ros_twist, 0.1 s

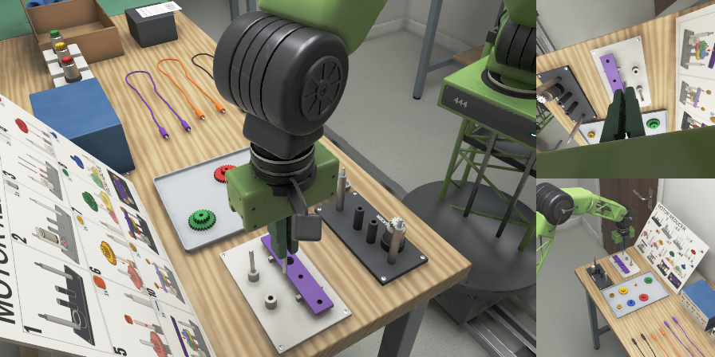R 892 130 95, 1 0 -100, 99 -15 0, 5. Camera 1102 401 514, -44 -62 -66, -80 60 -4

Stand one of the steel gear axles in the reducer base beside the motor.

twist: {linear: {x: -0.202, y: 0.014, z: 0.051}, angular: {x: 0.00, y: 0.00, z: 0.00}}
gripper: {position: 0.000}
